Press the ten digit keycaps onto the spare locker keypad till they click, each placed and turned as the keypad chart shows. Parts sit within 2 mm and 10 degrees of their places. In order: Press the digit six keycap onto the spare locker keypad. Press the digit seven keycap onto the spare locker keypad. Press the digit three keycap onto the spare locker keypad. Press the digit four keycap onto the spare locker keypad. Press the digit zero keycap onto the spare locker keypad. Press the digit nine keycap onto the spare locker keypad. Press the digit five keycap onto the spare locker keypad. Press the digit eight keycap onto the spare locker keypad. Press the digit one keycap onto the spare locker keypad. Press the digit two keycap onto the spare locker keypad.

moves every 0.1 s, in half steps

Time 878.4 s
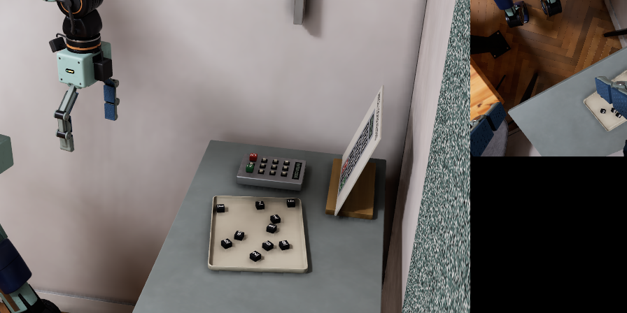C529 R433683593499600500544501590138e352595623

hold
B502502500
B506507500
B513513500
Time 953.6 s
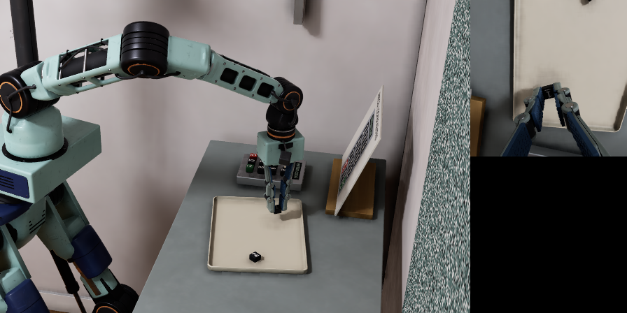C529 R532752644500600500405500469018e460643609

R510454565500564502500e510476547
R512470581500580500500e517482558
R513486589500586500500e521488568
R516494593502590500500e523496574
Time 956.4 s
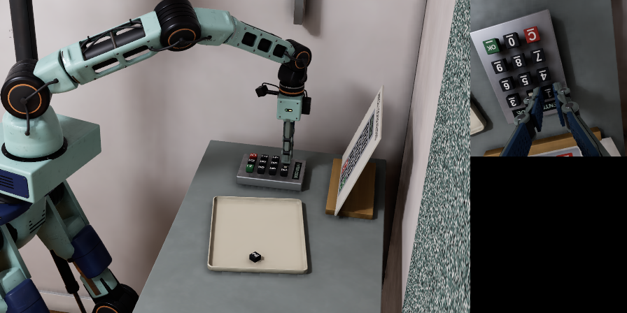C529 R541753702500600500517500599018e473648659

hold
hold
R500508500
R500502500
hold
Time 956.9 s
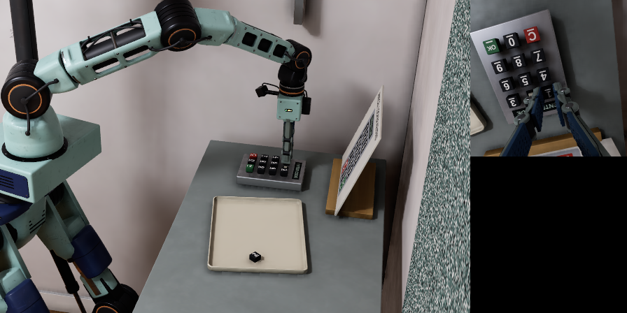C529 R541753702500600500517500599018e473648659

hold
hold
R500502500500502500510
R500502500500502500508
hold
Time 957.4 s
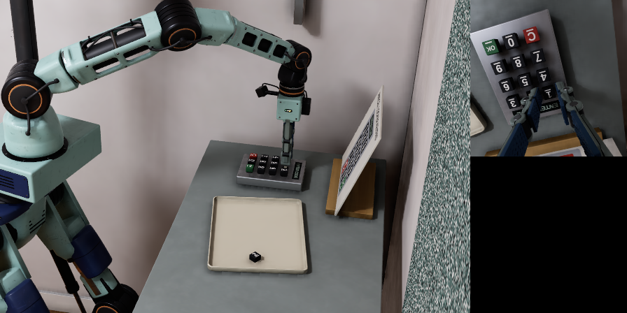C529 R541754702500600500518500598026e473648659

hold
hold
hold
R500488500
R499476496500498500504
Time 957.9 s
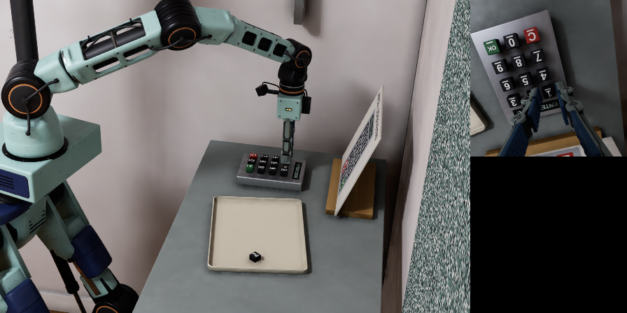C529 R541752702500600500518500598026e473648659

R496468484500496500500
R492466469500492500500
R486472439500482500500e485464447
R479484412500476500500e485464429
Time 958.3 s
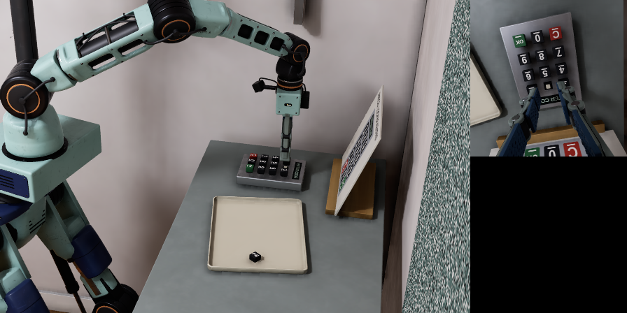C529 R539746693501600500508500600030e470641653

R476494386500470500500
R473498378500466502500
R472500375500466502500
R472500373498466500500
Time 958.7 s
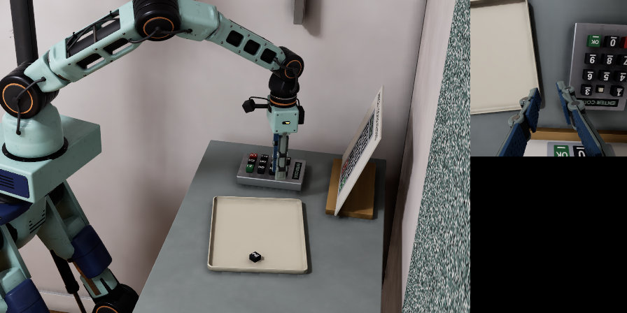C529 R533745666500600500483500599030e464633635

R470500373498466500500
R470500377500466500500e464486422
R470502375500466502500e464492422
R470502375498466502500e463496428
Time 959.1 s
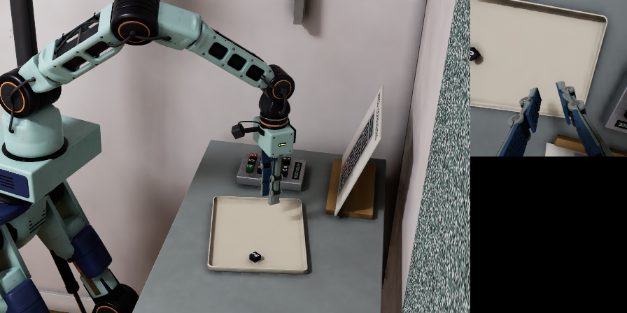C529 R526745639500600500458500591030e455629618

R470508373498466500500e461502430
R472514376500468500500e463508434
R473520384498470500500e470514439
R477524398498472500500
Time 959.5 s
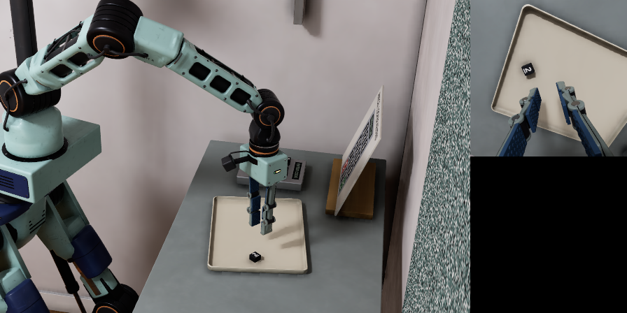C529 R520749613500600500438500578030e447630604

R483526426498480500500
R488526453500488500500
R495520478498494500500
R499514492
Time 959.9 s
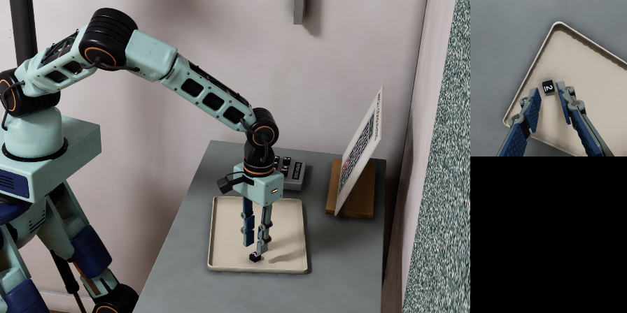C529 R518754604500600500431500573030e444634597

hold
R500502500500500500500
hold
hold
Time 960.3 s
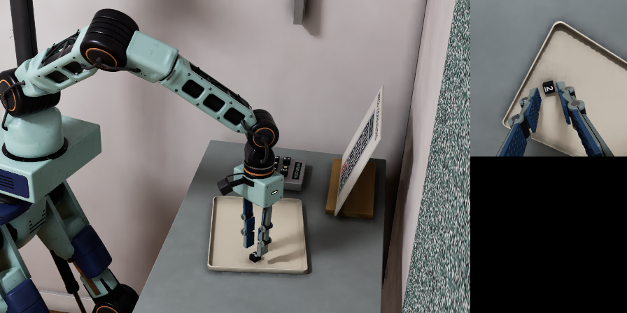C529 R518754604500600500431500573030e445634597

R500508502
R500516502
R500522500
R500520500
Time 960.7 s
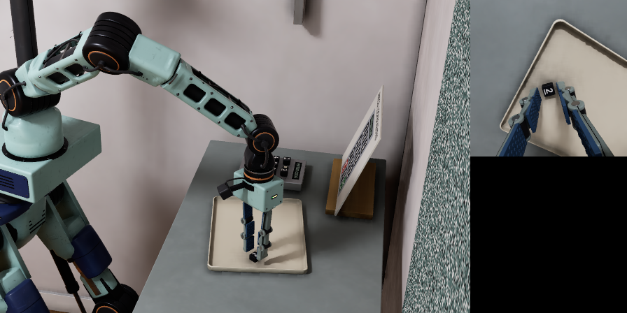C529 R518758604500600500431500573030e446636597

R500512500
R500504500
hold
R500500500500500500470
hold
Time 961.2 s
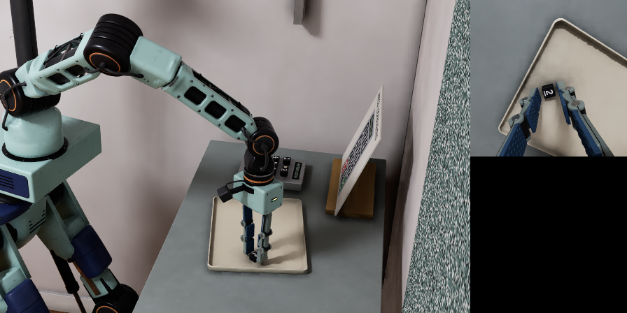C529 R518759604500600500431500573028e447637597

hold
hold
hold
hold
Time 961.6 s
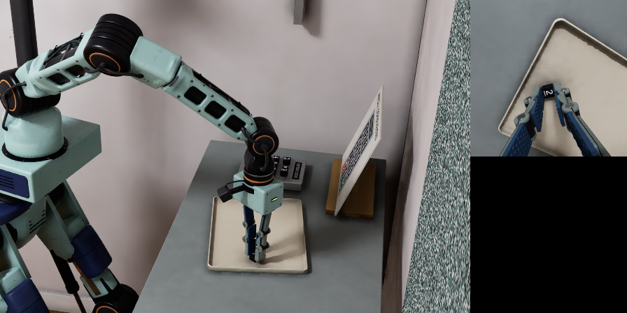C529 R518759604500600500431500573018e447637597

hold
hold
R500490500
R501476504500502500500
R502460514500510500500
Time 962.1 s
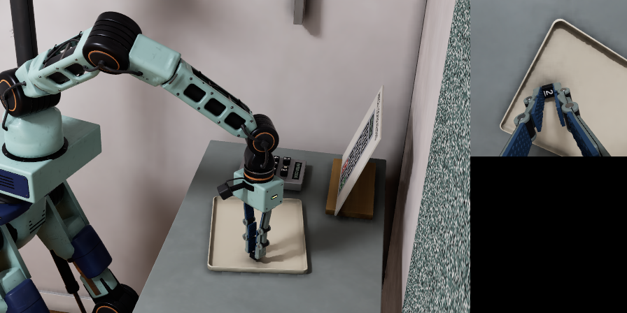C529 R518756605500600500432500573018e446635597

R506450530500524500500
R513446559500544502500
R521452584500564502500
R525470604500580500500e527476567
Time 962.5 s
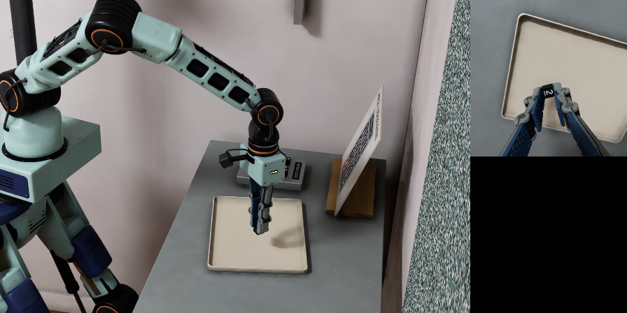C529 R521746616500600500458500591018e447628607

R526484614502588500500
R529494617502592500500
R529498617502592500500
R529500619502592500500
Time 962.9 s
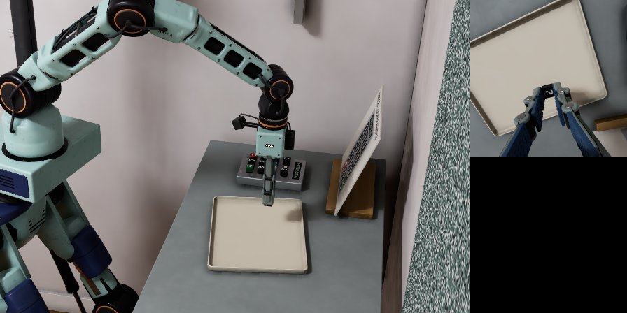C529 R527744641500600500524500597018e454626624

R527500618502592500500
R527500618500594500500
R527500618500594500500
R527502618502592500500e524524582
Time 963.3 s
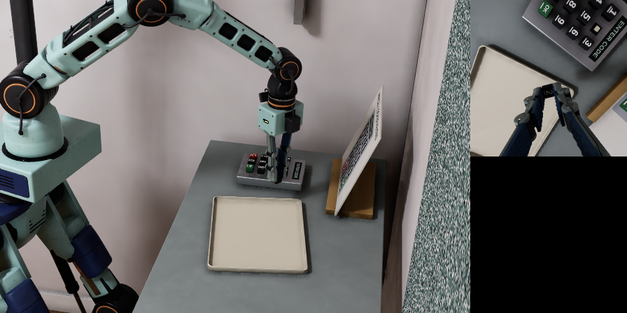C529 R533743666500600500581501559018e461628643

R529504615502592500500e524530580
R525508606500584500500e522534578
R522514594500574500500
R515520569502556500500
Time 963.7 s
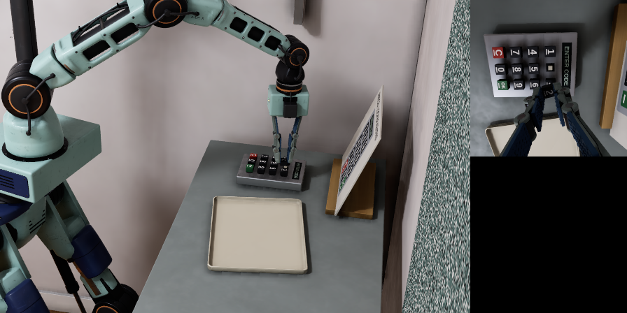C529 R539745689499600499600501500018e466636660

R509520543502536498500
R506516519500518498500
R503510506
R500506500
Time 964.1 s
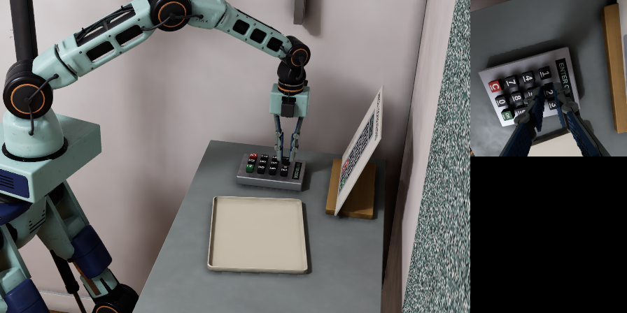C529 R540749695500600500598500483018e467639665

hold
hold
hold
R502506498
R502510498
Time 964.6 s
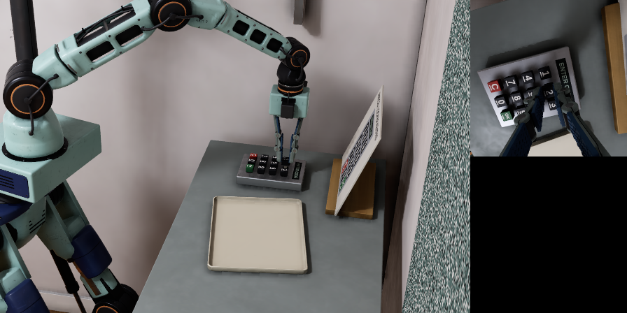C529 R540750695500600500599500483018e468639665

R502512498
R500512500
R500508500
R500504500
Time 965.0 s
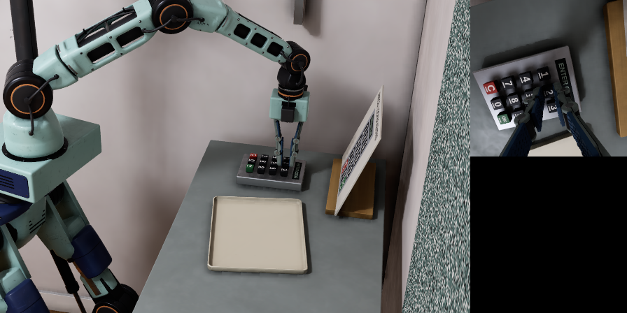C529 R540752695500600500599500483018e468641665

hold
hold
hold
R500500500500502500510
R500500500500502500505
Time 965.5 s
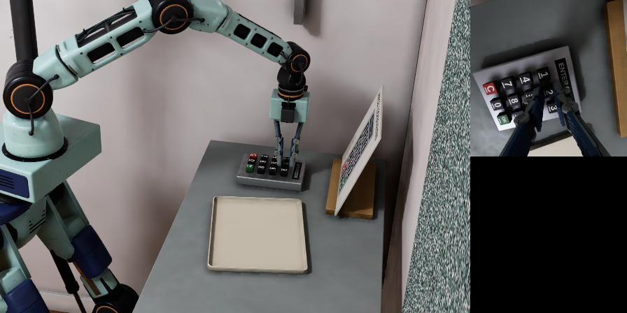C529 R540752695500600500598500482021e468641665

hold
hold
R500498500
R500494500
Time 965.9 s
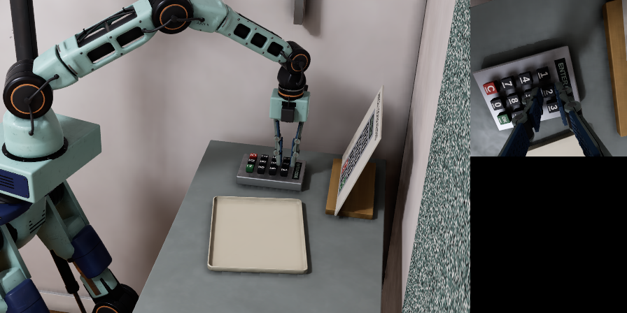C529 R540752695500600500598500482023e468641665

R500492500
R500494500
hold
R500500500500500500477
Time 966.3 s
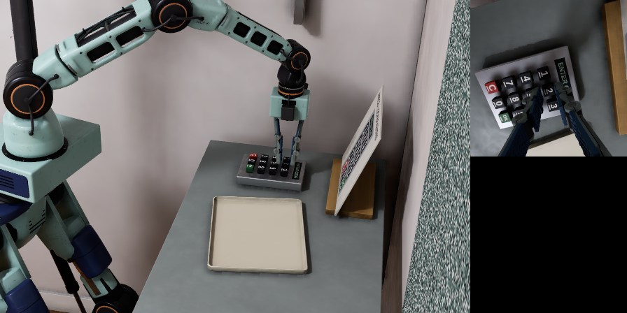C529 R540751695500600500598500482023e468640665

hold
hold
hold
hold
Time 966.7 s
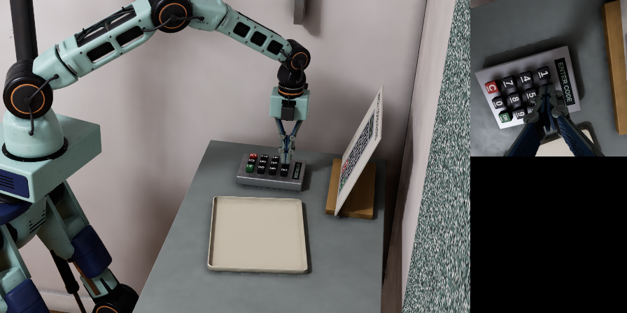C529 R540751695500600500598500482000e468640665

hold
hold
R500504500
R500510502
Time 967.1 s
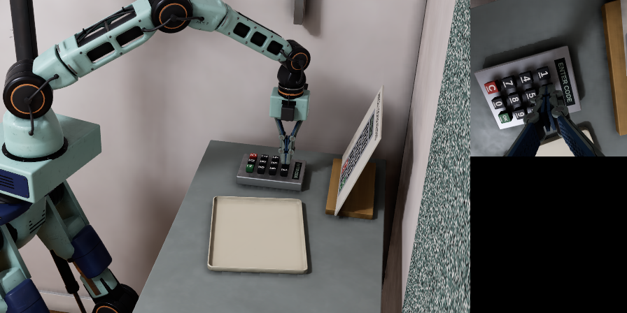C529 R540751695500600500598500482000e468640665

R500514502
R500512500
R500512500
R500516500
